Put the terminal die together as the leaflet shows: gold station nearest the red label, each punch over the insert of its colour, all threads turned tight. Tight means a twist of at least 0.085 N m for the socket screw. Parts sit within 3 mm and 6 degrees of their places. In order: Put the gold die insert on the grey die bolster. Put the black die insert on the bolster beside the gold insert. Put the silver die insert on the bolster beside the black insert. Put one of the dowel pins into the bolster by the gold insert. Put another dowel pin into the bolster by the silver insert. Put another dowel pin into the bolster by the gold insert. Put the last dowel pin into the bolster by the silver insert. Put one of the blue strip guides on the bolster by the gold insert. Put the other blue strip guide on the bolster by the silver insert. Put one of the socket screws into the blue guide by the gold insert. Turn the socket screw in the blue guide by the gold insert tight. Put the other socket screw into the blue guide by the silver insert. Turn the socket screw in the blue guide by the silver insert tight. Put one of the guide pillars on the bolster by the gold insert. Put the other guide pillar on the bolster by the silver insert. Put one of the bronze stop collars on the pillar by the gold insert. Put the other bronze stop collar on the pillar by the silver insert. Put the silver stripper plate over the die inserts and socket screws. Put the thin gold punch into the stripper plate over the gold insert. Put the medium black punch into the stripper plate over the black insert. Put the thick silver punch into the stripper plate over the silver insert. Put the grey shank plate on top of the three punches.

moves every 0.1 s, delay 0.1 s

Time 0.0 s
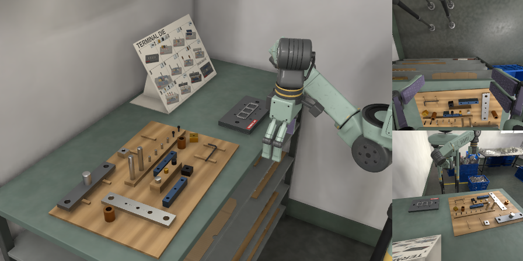C533 R557657468500600500449500414120e575634548

hold
B504500500
B513501500
B527502500
B540502500
B551502499
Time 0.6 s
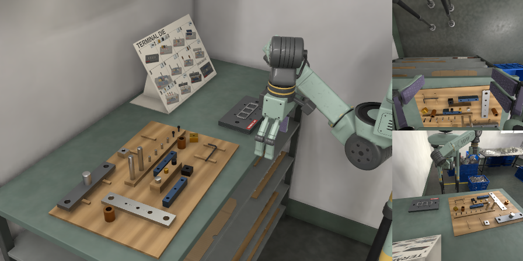C533 R551657471500600500449500414120e571634550

B558503499
B562503499
B564504500
B563503500
B559503500
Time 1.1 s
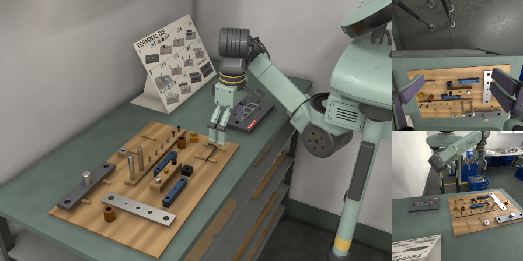C533 R523657486500600500448500414120e544634565

B552503499
B541502499
B528501500
B515501500
hold
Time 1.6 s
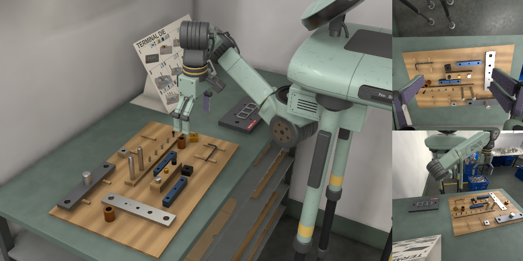C533 R503658497500600500448500414120e522634577

hold
hold
hold
hold
R500504510500504500460
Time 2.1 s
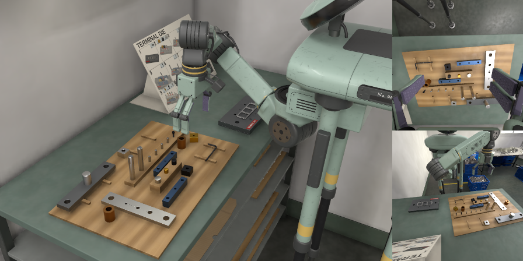C533 R503657497500600500448500414120e521634577

R500509520500509500460
R500514531500514500460
R500517537500516500460
R500518542500518500460e539508533
R500519543500519500460e547502531
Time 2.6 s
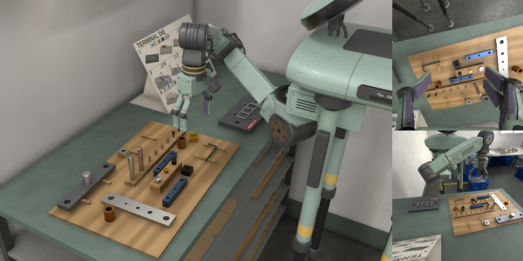C533 R503664511500600500431500427096e528639587

R500518542500519500460e544505526
R500519542500519500460e541510523
R500519541500518500467e545502517
R500519542501519500500e546501515
R500518542501518500500e539507513
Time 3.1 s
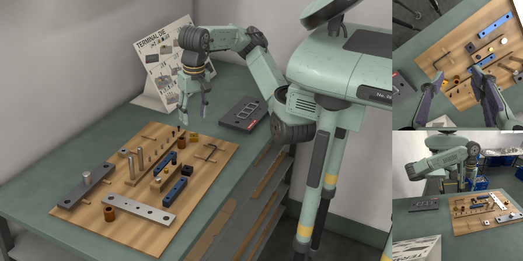C533 R503674534500600499411500455051e552642601

R499519542500518500500
R499522541500518500500
R500525538501517500500e536501504
R500529532501514500500e533498502
R501531526501511500500e523506503
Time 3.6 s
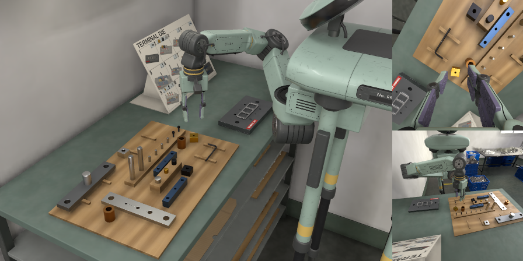C533 R503686555500600500401500486040e572646606

R500534518500508500500e514514505
R500533511500505500500
R500530505
R500525502500501501500
R500514500
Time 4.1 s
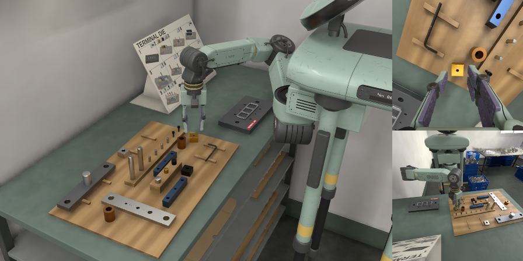C533 R503703562500600500400500497041e579652608

hold
R500500500
hold
hold
R500505500501501499500
R500510500501502499500
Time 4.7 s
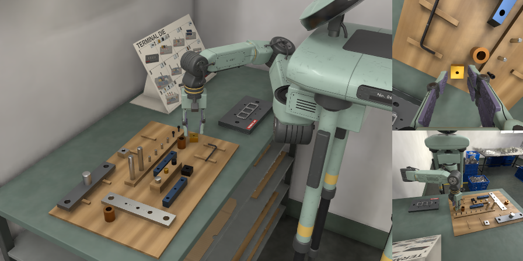C533 R503705562500600500400500497041e580654609

R500513500
R500512500
R500508500
hold
hold
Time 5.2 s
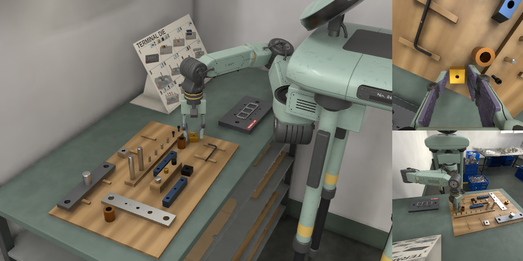C533 R503710562501600500400501499041e579656609

hold
R500500500500500500478
hold
hold
hold
hold
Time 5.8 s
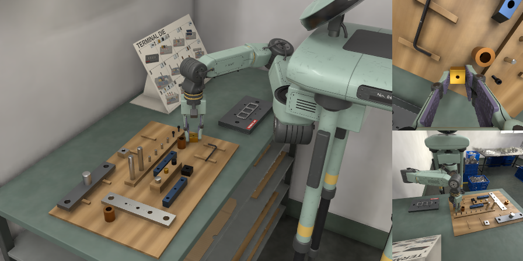C533 R503710562500600500400500499030e579656609

hold
R502493501500501500500
R504480503
R512473510501504501500
R525474519501509501500
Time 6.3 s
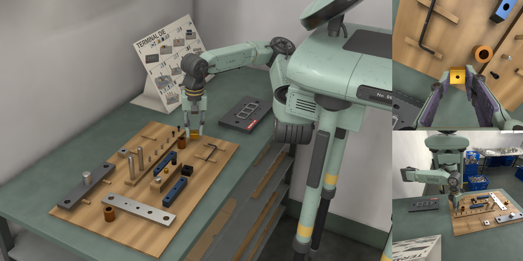C533 R504705563500600501400500500030e580654609

R536481527502512502500
R540488530502513502500
R540493531502514501500
R541494531503514500500e556495479
R541493532503514500500e556487472
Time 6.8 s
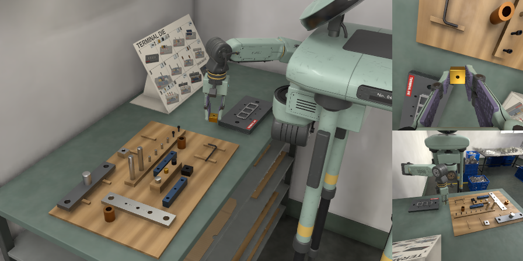C533 R523698577497600504403496522030e606654604

R542492532503514501500e554494470
R541493532503514501500e547504472
R540495531503514501500e543499468
R535501527503513500500e537491467
R527512520502509500500e525498476
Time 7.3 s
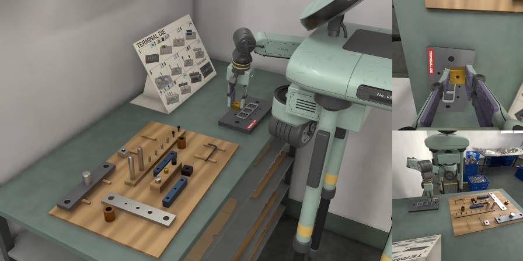C533 R545695594497599510412493546030e633653589

R516520512502505500500e516507487
R507522506
R502515502
R500507500
hold
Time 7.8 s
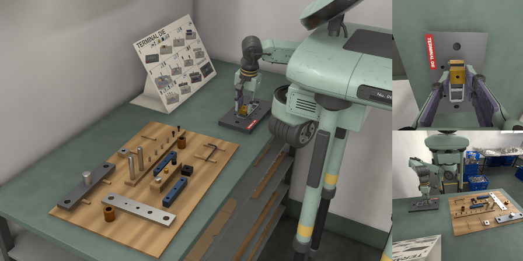C533 R551703598498599512415492552030e641655582

hold
hold
R499503500500501500500
R499506499499501499500
R500505498
R501502498
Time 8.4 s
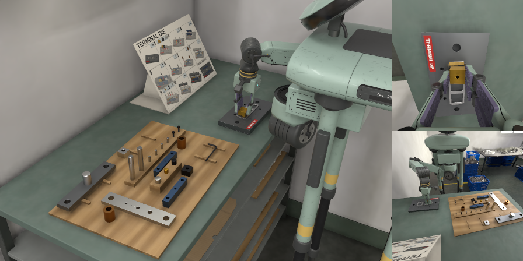C533 R551705598498599511415493553030e641655582

R500501499496500500500
R499502501493500499500
R499504502492500498500
R499505502493500498500
hold
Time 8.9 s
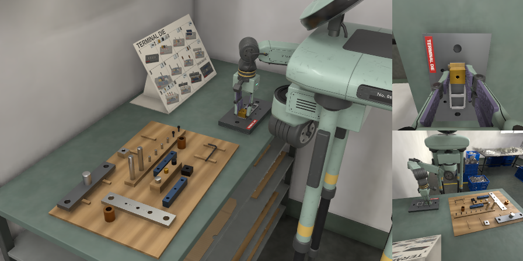C533 R551707598500600502415499553030e639656584

hold
R500500500500500500500
hold
R500500500500500500510
hold
hold
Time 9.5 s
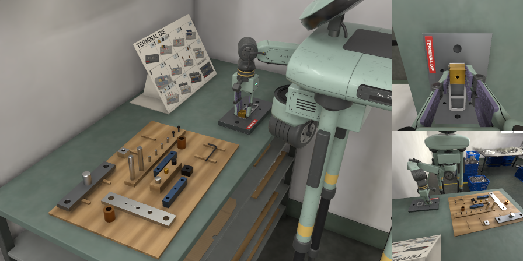C533 R550707598501600500415501553030e639657585

hold
R500498500
R500486499
R498473496500498500500
R490471485500490500500
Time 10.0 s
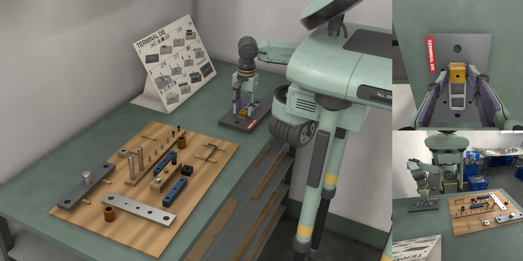C533 R550705598501600500415501553040e638656585

R482477472500483500500
R477487464500478500500
R475495460500477500500
R475501460499476500500
R475501460499476500500e466493519
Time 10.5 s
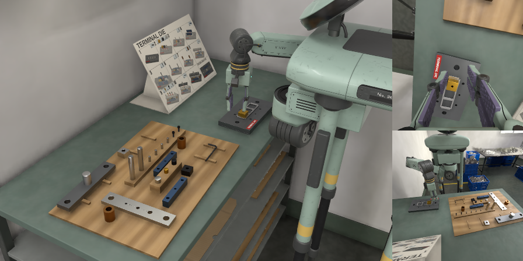C533 R541695584501600501403500526040e629651591

R474501459499476500500e462491519
R474501459499476500500e458491518
R475501460499476500500
R475500460499476501500
R475500461500477501500
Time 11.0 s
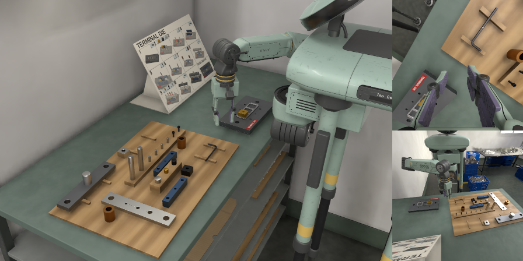C533 R528696563501600501402501482040e608646601

R474501460500476500500
R474501460499476500500
R475500459499476500500e442491501
R475500460499476501500e439501500
R475500461499476501500e435511498
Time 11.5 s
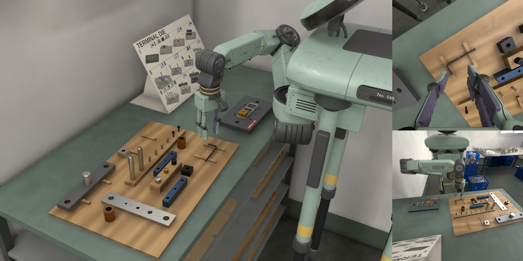C533 R514696542501600501419501442040e578641605

R475501460499476500500e436509492
R475502460499477500500
R476507462500478501500
R479513466500480501500
R486520478499486501500
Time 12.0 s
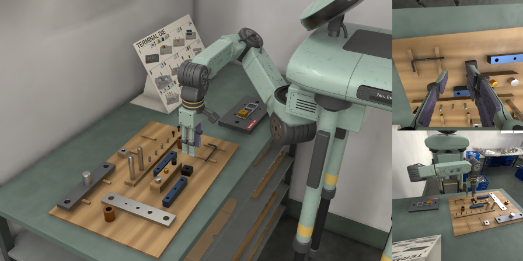C533 R501697521501600501450501413040e545643599

R493522490499494501500
R498514498
R500505499
R500501500500500500500
R500500501
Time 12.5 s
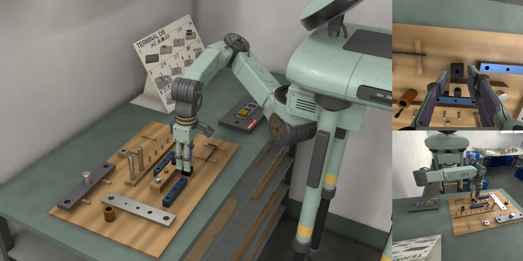C533 R497705515500600500462500407040e537646596

hold
hold
hold
R501505500
R502511500499499500500
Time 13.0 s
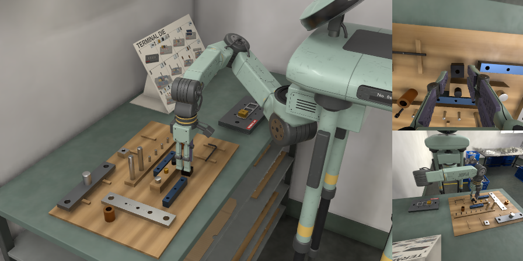C533 R497705515500600500462500407040e537646596

R502514500
R501513500
R500508499
hold
R500501500
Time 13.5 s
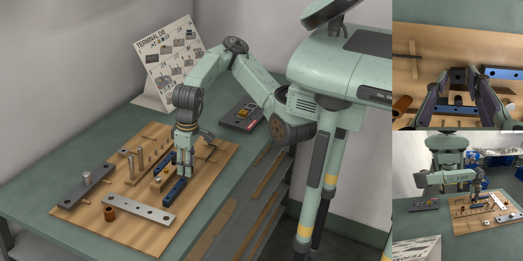C533 R498710515500600499463500407040e536649597

hold
R500500500500500500478
hold
hold
hold
hold
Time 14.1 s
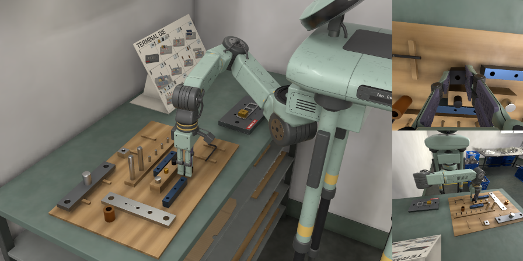C533 R498711515500600500463500407030e536649597

hold
R500498501
R502486504500502500500
R505474508500505500500
R513474520500511501500
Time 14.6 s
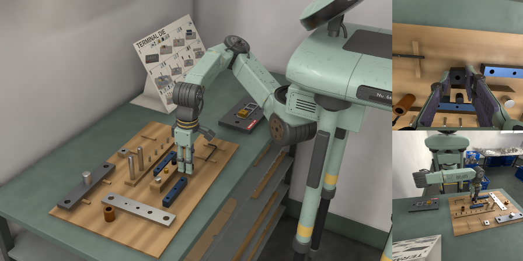C533 R498707516500600499461499408030e537649597

R520481533500518501500
R524489540500522501500
R525494540500522501500
R526496541500522501500e564504513
R526497540500522501500
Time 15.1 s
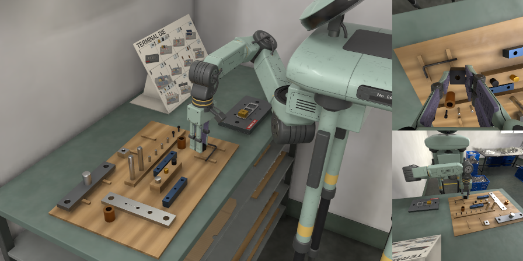C533 R510699533497600499433498426030e562647605

R525497540501523501500
R524497540501522501500
R525496540501522501500
R525496540501522501500
R525496541501522501500
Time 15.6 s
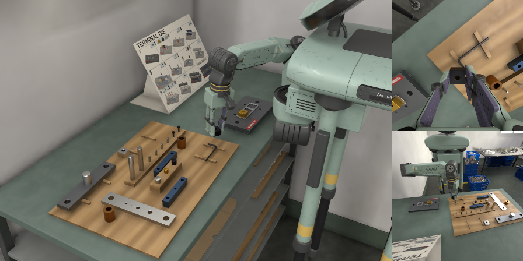C533 R523698555494600502409496459030e595652607

R525496541501522501500e554508483
R526496541501522501500e554498475
R525496541502522501500e551489470
R525496541502522501500e544493471
R525496540502522501500e534501476
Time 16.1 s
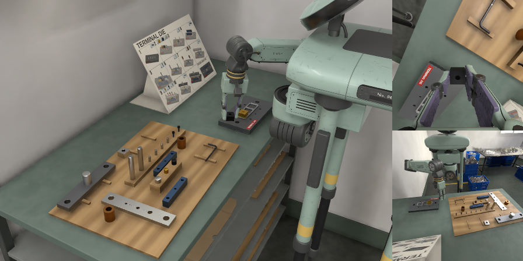C533 R537696576493600505400494498030e624654596

R526496541501523500500e530503478
R525497541502522500500e526498478
R524497540502521500500e524484473
R524499539502521501500e520484474
R521508533502518500500
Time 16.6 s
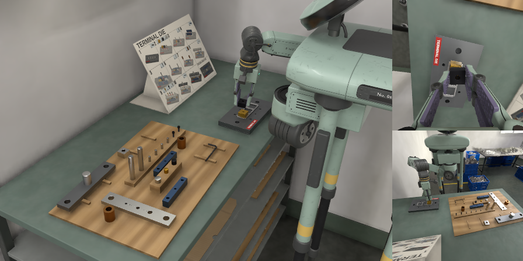C533 R550694598496599510408492537030e640653583

R514518523502513500500
R508522513501507500500
R503519504
R500512500
hold
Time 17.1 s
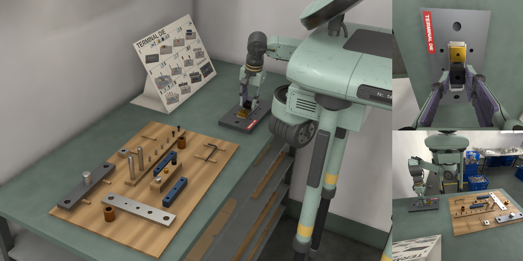C533 R556703606497599512415491552030e645654578

R499500500
hold
R500500500500501500500
R500503500
R499506500
R499505499
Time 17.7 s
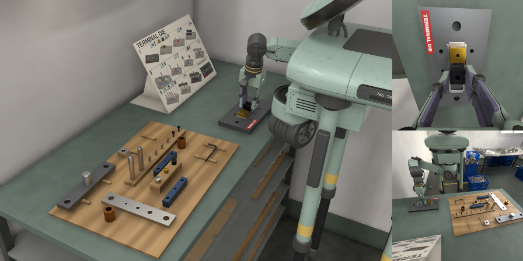C533 R556704606497599512415491552030e645655578

R500502498
R501501499497500499500
R500502501493500498500
R499504502491500498500
R499504502493500499500
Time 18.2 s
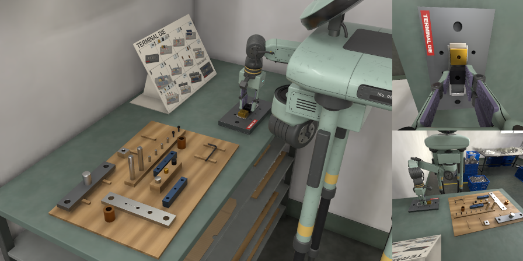C533 R556706606498600507415495552030e644656580

R499503501496500499500
hold
R500500500500500500500
hold
R500500500500500500510
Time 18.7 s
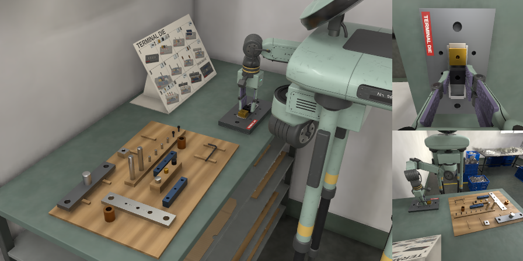C533 R556707607500600500415500553030e642656582

hold
hold
hold
R500497500
R499485499
